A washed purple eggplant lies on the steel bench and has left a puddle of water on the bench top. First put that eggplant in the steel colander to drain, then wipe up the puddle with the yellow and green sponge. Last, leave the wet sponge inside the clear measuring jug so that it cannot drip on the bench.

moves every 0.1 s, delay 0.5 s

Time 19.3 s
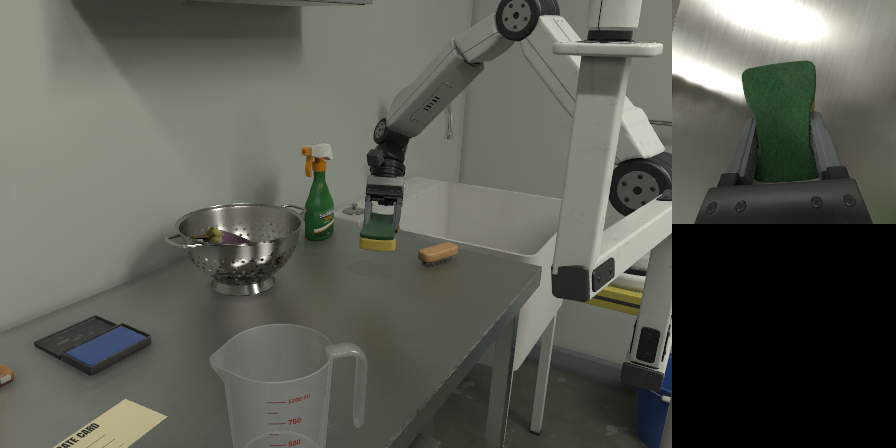C519 R520587506487581443402500522043

R486489451508504498500
R486489451508504497500
R486489451508504497500
R485488451508504497500
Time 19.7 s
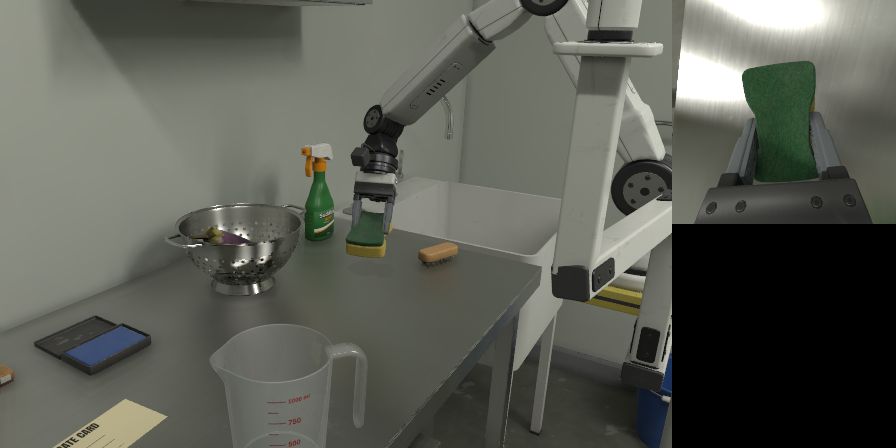C519 R513581483487589456404500528043

R485488452508504497500
R486489452508504497500
R486489451508504497500
R486489451508504497500
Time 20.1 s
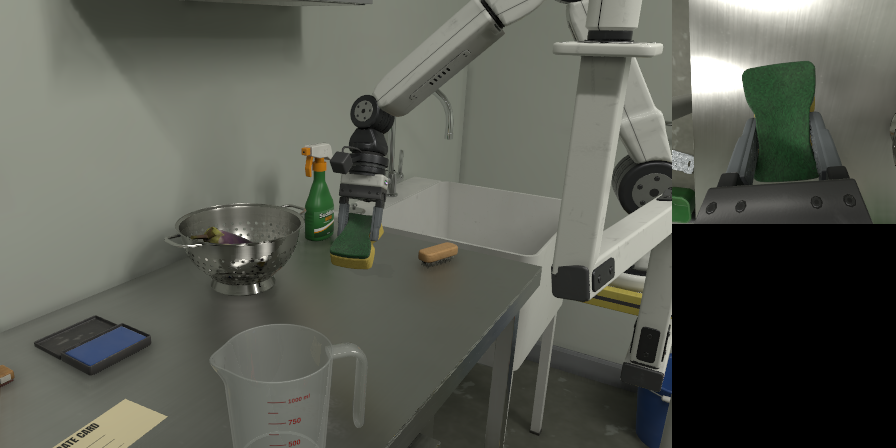C519 R508577465489594467405500533043

R486488451508504497500
R486488451508504496500
R486489451508504496500
R486489451508504496500
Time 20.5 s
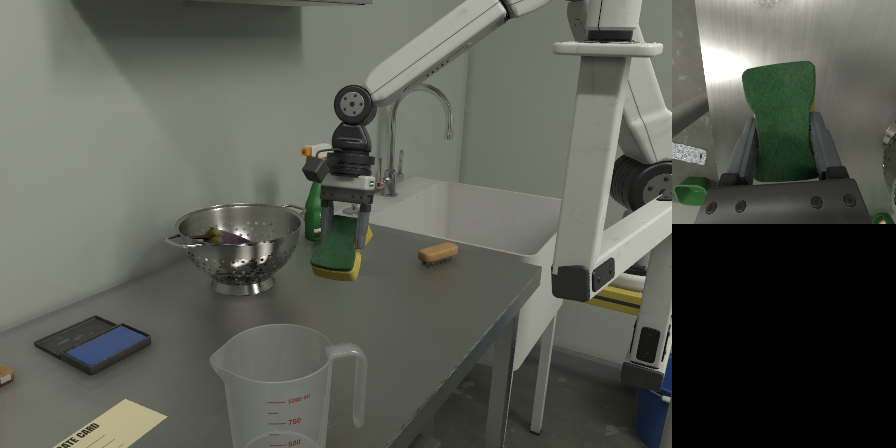C519 R502572444492597479407500538043

R486489451508504496500
R486488451508504496500
R487489452507504496500
R489492458506503496500
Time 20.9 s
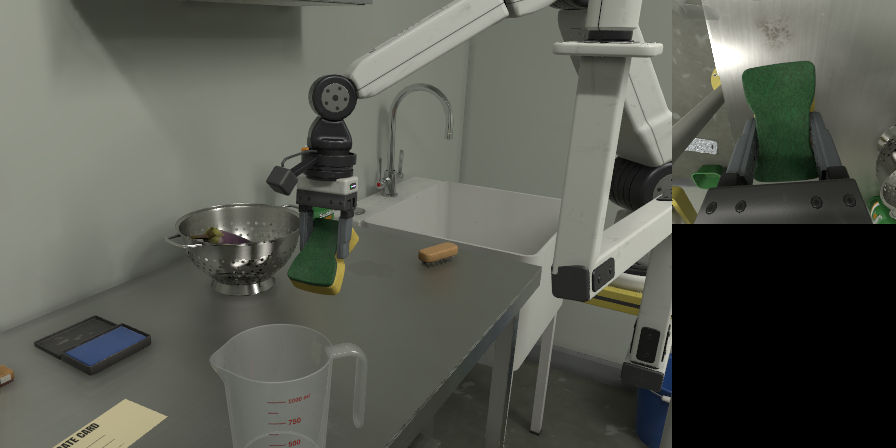C519 R495567423496600492410500543043

R490495464506503497500
R491499470506503497500
R494507478505502497500
R497512487503502498500
